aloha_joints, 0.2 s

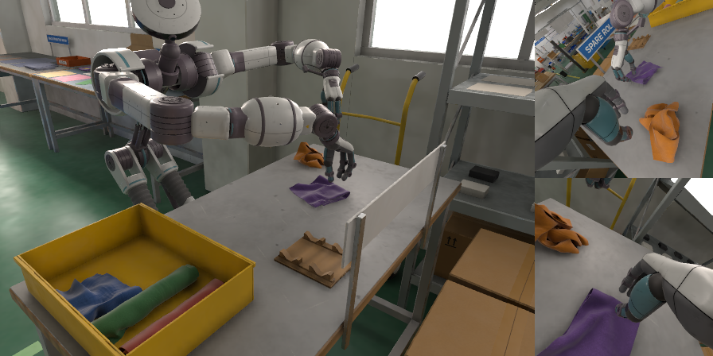R joints 118 18 -93 78 99 -50 -18, 809 152 905, -1 -1 -100, 28 96 -1, 27, tips 22 34 154, 30 81 155, 6 81 154. L joints 147 82 -111 116 100 -57 -8, 637 378 1023, -1 0 -100, -77 64 0, 30, tips 22 -33 153, 30 -83 154, 6 -83 154. Torso joints 385. Base. Camera 1386 -961 1465, -56 71 -42, 78 62 1
[2.567, 1.436, -1.934, 2.027, 1.750, -0.988, -0.133, 0.25, 0.022, -0.033, 0.153, 0.030, -0.083, 0.154, 0.006, -0.083, 0.154, 2.067, 0.315, -1.628, 1.358, 1.735, -0.881, -0.314, 0.22, 0.022, 0.034, 0.154, 0.030, 0.081, 0.155, 0.006, 0.081, 0.154, 0.385, 0.000, 0.000, 0.000]

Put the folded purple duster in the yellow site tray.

[2.567, 1.437, -1.933, 2.026, 1.750, -0.988, -0.134, 0.25, 0.022, -0.033, 0.153, 0.030, -0.083, 0.154, 0.006, -0.084, 0.154, 2.052, 0.314, -1.626, 1.355, 1.730, -0.873, -0.329, 0.22, 0.022, 0.035, 0.154, 0.030, 0.081, 0.155, 0.006, 0.081, 0.154, 0.385, 0.000, 0.000, 0.000]
